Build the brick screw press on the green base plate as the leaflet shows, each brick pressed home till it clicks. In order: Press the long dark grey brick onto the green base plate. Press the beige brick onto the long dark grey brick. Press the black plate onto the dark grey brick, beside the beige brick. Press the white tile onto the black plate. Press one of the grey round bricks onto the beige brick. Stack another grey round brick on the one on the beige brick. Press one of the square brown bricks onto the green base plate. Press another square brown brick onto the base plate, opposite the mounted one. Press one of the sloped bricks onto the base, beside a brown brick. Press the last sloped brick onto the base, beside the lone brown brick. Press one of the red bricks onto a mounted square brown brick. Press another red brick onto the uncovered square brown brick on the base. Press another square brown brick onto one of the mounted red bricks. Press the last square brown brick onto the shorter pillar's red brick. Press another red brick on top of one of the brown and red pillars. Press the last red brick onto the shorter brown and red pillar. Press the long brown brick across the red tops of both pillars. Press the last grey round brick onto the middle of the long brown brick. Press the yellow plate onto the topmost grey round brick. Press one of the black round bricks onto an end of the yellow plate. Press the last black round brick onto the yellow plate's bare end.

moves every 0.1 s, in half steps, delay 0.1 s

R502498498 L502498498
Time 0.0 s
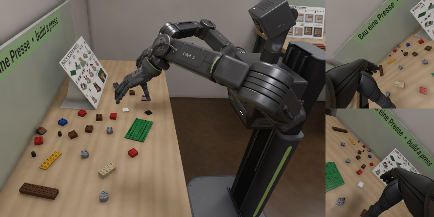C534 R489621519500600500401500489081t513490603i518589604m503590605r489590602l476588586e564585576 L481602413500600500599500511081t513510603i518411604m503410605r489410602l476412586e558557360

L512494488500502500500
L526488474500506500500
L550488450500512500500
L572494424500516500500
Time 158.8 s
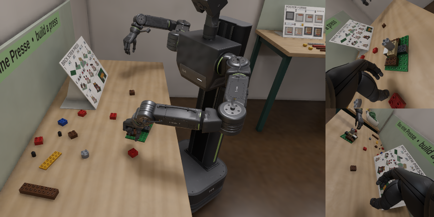C534 R456634599500600500445500416034t513516605i520562605m506563605r492534555l482532550e538603643 L480666438492599491556497417034t513484604i520437605m505437605r491466555l482467550e566615411

B507498534
B504499522
hold
hold
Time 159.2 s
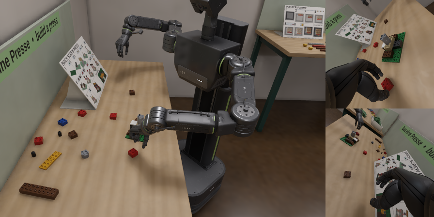C534 R448634588500600500453500412034t513516605i520562605m506563605r492534555l482532550e524603638 L487666429492599490564497423034t513484604i520437605m505437605r491466555l482467550e576615410

hold
hold
hold
hold
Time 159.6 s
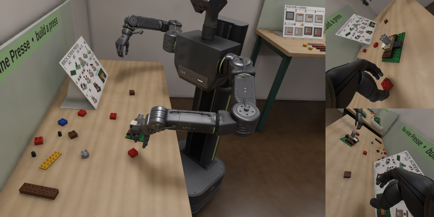C534 R448634588500600500453500412034t513516605i520562605m506563605r492534555l482532550e524603638 L487666429492599490564497423034t513484604i520437605m505437605r491466555l482467550e576615410

hold
L487498498499496504500t500503500i500497500m500497500
L472496494497490508500t500505500i500495500m500495500
L462502491497488510500
L462508491496486509500
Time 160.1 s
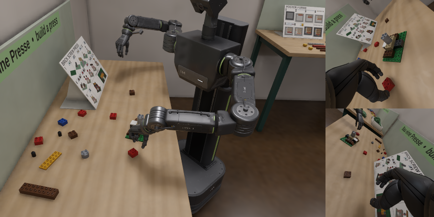C534 R448634588500600500453500412034t513516605i520562605m506563605r492534555l482532550e524603638 L485666429491599490565498424039t513487604i520435605m505435605r491466555l482467550e575615410

L469512494497488508500
L479512494498492506500
L490508497499496504500
hold
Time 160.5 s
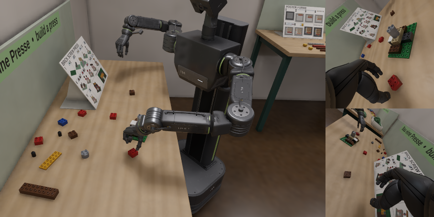C534 R448634588500600500453500412034t513516605i520562605m506563605r492534555l482532550e524603638 L479668427488598487570500429044t513489604i520433605m505432605r491466555l482467550e572616411

L500500500
hold
hold
L506518509499498502500
L508538516
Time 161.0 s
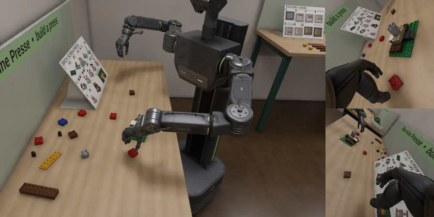C534 R448634588500600500453500412034t513516605i520562605m506563605r492534555l482532550e524603638 L478668427487598487571500429044t513489604i520433605m505432605r491466555l482467550e572616411

L510554517
L509552514
L506544509
L504532505
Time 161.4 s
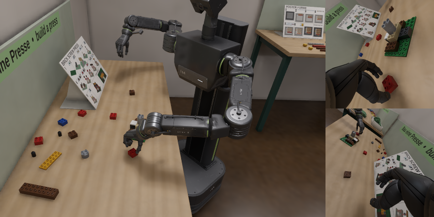C534 R448634588500600500453500412034t513516605i520562605m506563605r492534555l482532550e524603638 L479675430487598486571500430044t513489604i520433605m505432605r491466555l482467550e573620412

hold
L503508500
hold
hold
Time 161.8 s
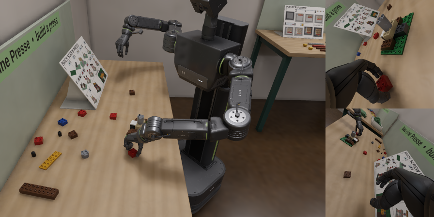C534 R448634588500600500453500412034t513516605i520562605m506563605r492534555l482532550e524603638 L479680430486598486571500430044t513489604i520433605m505432605r491466555l482467550e573622413

hold
Lt500496500i500503500m500503500
Lt500494500i500505500m500505500
Lm500505500
Lt500496500i500505500m500505500
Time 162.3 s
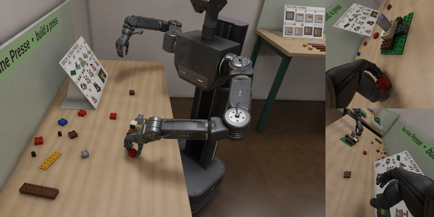C534 R448634588500600500453500412034t513516605i520562605m506563605r492534555l482532550e524603638 L479680430486598486571500430036t513485604i520436605m505436605r491466555l482467550e573622413

Lt500496500i500505500m500505500
Li500505500m500505500
Lt500501500i500505500m500505500
Lt500493499i500503499m500503499
Lt502479494i499508497m500508496r500500498l500500499
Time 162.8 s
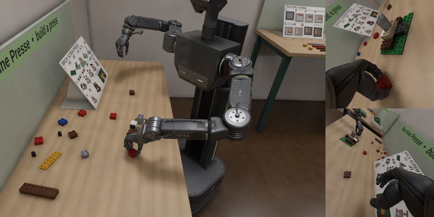C534 R448634588500600500453500412034t513516605i520562605m506563605r492534555l482532550e524603638 L479680430486598486571500430029t513483605i520442606m505441606r491466555l482467550e573622413

Lt504466487i499513495m500513494l501500498
L502498501t504466486i498516495m499515493r500500498
L502490501t503467486i498518494m499517493r500500498l501500498
L503480502500498500500r500500498l500500498e501484496
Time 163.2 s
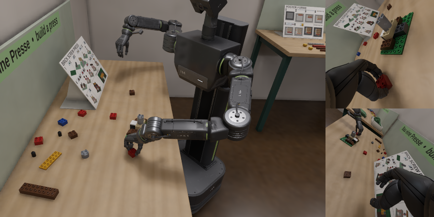C534 R448634588500600500453500412034t513516605i520562605m506563605r492534555l482532550e524603638 L479680430486598486571500430026t513480604i520442605m506442605r492466553l482467548e573622413

L503464512500494500500r500500498
L505446526500490500500r500500498l500500498
L509428552500484500500
L512412571500480500500t504467486r500500498l500499498
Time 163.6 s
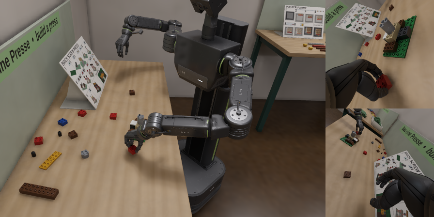C534 R448634588500600500453500412034t513516605i520562605m506563605r492534555l482532550e524603638 L480675432487598486573500432025t513480604i520442605m506442605r492466551l482467546e573619412

L514406588500478500500
L515408596500476500500
L516414602500474500500r500499498l500499499
L518422609500474500500
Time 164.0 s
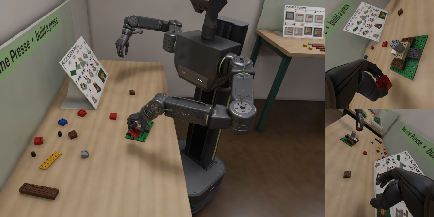C534 R448634588500600500453500412034t513516605i520562605m506563605r492534555l482532550e524603638 L481660445489598484581500441025t513480604i520442605m506442605r492466549l482466544e573612410

L518434616502474501500e448468513
L519452622502474501500e437472518
L519484624502474501500e425496526
L520520620500474500500r500499499e419520534
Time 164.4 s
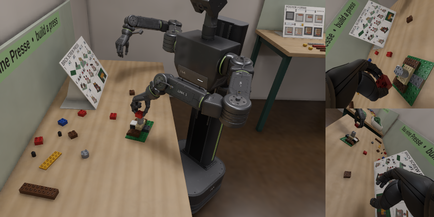C534 R448634588500600500453500412034t513516605i520562605m506563605r492534555l482532550e524603638 L484649463491598482589500454025t513480604i520442605m506442605r492465547l482465543e566606412

L516558602503476500500e423530540
L513586580503476500500e433534540
L510594553502478501500
L509584534500482500500
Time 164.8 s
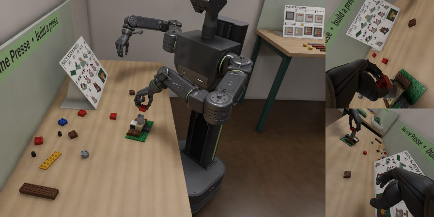C534 R448634588500600500453500412034t513516605i520562605m506563605r492534555l482532550e524603638 L486656480494598481594500467025t513480604i520442605m506442605r492464547l482465543e553610418

L507564518500488500500
L504546511500492500500
L502526504
hold
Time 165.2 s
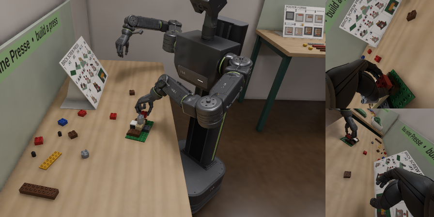C534 R448634588500600500453500412034t513516605i520562605m506563605r492534555l482532550e524603638 L487668485496598481597500475025t513480604i520442605m506442605r492464547l482465543e549617421

hold
L503500500
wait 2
L502502497
L500506493
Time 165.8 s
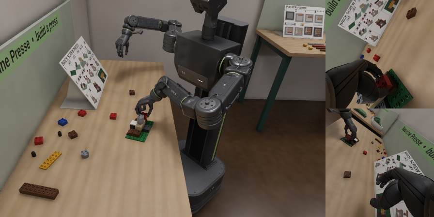C534 R448634588500600500453500412034t513516605i520562605m506563605r492534555l482532550e524603638 L487670485496598481597500476025t513480604i520442605m506442605r492464547l482465543e549618422

L499508492502498501500
L499508492
L500506493
L501506496500500500500
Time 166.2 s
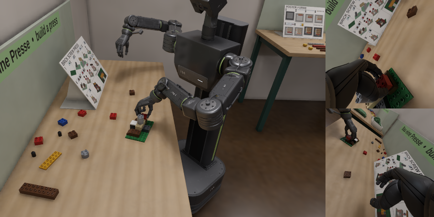C534 R448634588500600500453500412034t513516605i520562605m506563605r492534555l482532550e524603638 L487671484495598482597500477025t513480604i520442605m506442605r492464547l482465543e550619421

L501506498
L503508500
L503510500
L503512500
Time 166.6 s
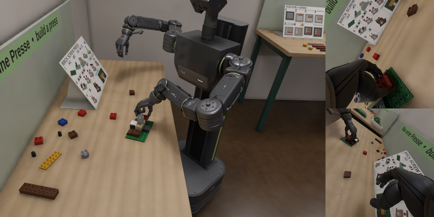C534 R448634588500600500453500412034t513516605i520562605m506563605r492534555l482532550e524603638 L487672484496598482597500477025t513480604i520442605m506442605r492464547l482465543e550620421

L503516500
L503520500
L503520500
Lt506467486i498517495
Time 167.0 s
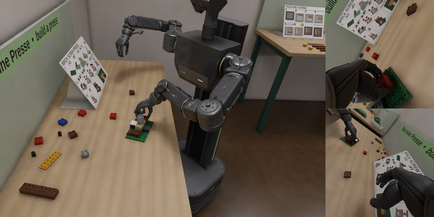C534 R448634588500600500453500412034t513516605i520562605m506563605r492534555l482532550e524603638 L487674484495598481597500477025t512480604i520442605m506442605r492464547l482465543e551621422

hold
Lt504467486
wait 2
L503506500t502482495i499509498m499509497
L503500500t501500500i500500501m500501500
Lt500501500i500499500m500499500
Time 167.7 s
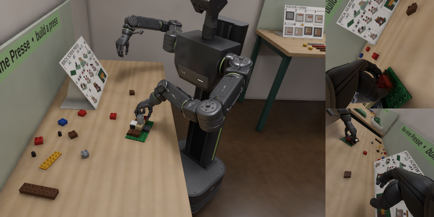C534 R448634588500600500453500412034t513516605i520562605m506563605r492534555l482532550e524603638 L487674484495598481597500477026t512481604i520442605m505442605r492464547l482465543e551621422

L503500500t500501500i500498500m501499500
Lt500501500i500497500m500498500
L503500500t500502500i500497500m500497500
L503492500t501507500i500492500m500493500r500500502l500500501e497488498
L500482500t501505500i500491500m500495500r500501503l501502504
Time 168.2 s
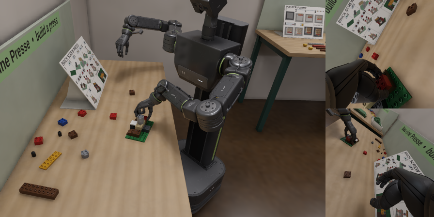C534 R448634588500600500453500412034t513516605i520562605m506563605r492534555l482532550e524603638 L487674484496598482597500477033t512484604i520439605m505438605r492464547l482465543e550621422

L490464503503498500500t501502500m500498500r500502506l500501503
L475450504506494499500i500500501r500501503
L443448510508488499500i500503500r500500502l500500501
L414454515512484497500t500499500r500500502l500500502
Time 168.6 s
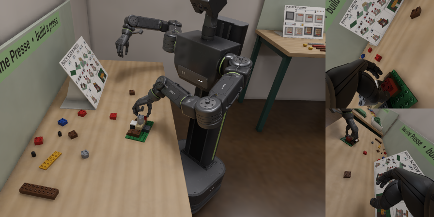C534 R448634588500600500453500412034t513516605i520562605m506563605r492534555l482532550e524603638 L484668484496599483598500478042t513488604i520432605m505435605r492466552l482466546e549618422

L390468520514480498500
L382480521516480499500e435498556
L379496522517480500500r500500502l501501502e435502564
L387508520516480502500
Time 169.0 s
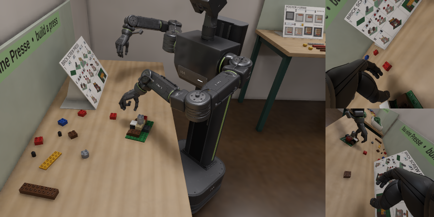C534 R448634588500600500453500412034t513516605i520562605m506563605r492534555l482532550e524603638 L466663488500600491599499489040t513487604i520435605m505435605r492466554l482466548e539616429

L407516518513484502500
L430520513510486503500
L455522506508490503500
L474520505
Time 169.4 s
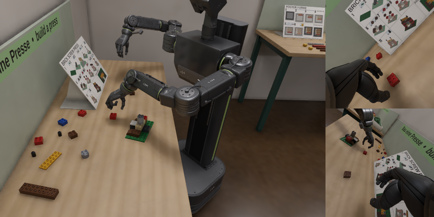C534 R448634588500600500453500412034t513516605i520562605m506563605r492534555l482532550e524603638 L451666491501600498600499498040t513487604i520435605m505435605r492466555l482467550e531617438

hold
L496506502
hold
hold
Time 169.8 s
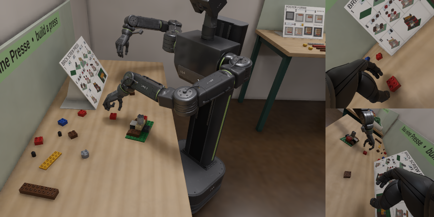C534 R448634588500600500453500412034t513516605i520562605m506563605r492534555l482532550e524603638 L449668491500600500600500500040t513487604i520435605m505435605r492466555l482467550e530619441

hold
L498518506t500502500i500498500m500498500
L495538514501498498500
L492552517
L493552512
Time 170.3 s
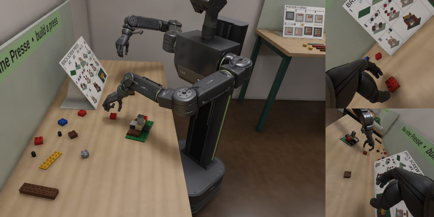C534 R448634588500600500453500412034t513516605i520562605m506563605r492534555l482532550e524603638 L448671492500600500600500500042t513488604i520434605m506433605r492466555l482467550e529621442

L497542508e503538520
L500530503e508536513
L502518501
hold
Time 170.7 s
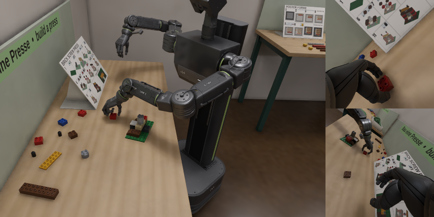C534 R448634588500600500453500412034t513516605i520562605m506563605r492534555l482532550e524603638 L447678493501600500600499501043t513489604i520433605m506433605r492466555l482467550e529627446

hold
hold
hold
Lt500495500i500504500m500505500
hold
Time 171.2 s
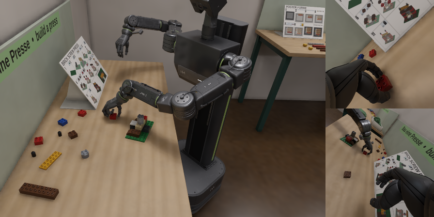C534 R448634588500600500453500412034t513516605i520562605m506563605r492534555l482532550e524603638 L447679494501600500600499501043t513488604i520433605m506433605r492466555l482467550e529628446

Lt500495500i500504500
Lt500496500i500504500m500504500
Lt500496500i500504500m500504500
Li500504500m500504500
